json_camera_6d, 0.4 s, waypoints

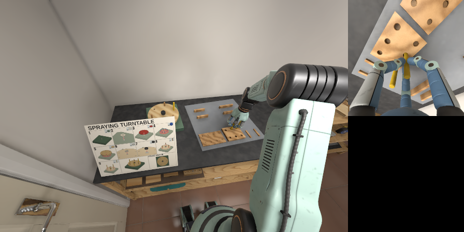R 401 61 781, 1 66 75, -38 -69 62, 6, tips 0 -10 146, 10 6 146, -10 6 146. Base. Camera 692, 0 -67 -74
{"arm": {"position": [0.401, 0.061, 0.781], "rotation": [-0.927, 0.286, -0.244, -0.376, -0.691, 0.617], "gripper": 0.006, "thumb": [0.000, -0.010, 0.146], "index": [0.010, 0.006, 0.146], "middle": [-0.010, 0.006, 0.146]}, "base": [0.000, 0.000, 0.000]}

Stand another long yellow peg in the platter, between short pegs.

{"arm": {"position": [0.399, 0.032, 0.749], "rotation": [-0.927, 0.286, -0.244, -0.376, -0.692, 0.617], "gripper": 0.000, "thumb": [0.000, 0.005, 0.138], "index": [-0.008, -0.004, 0.134], "middle": [0.009, -0.005, 0.133]}, "base": [0.000, 0.000, 0.000]}
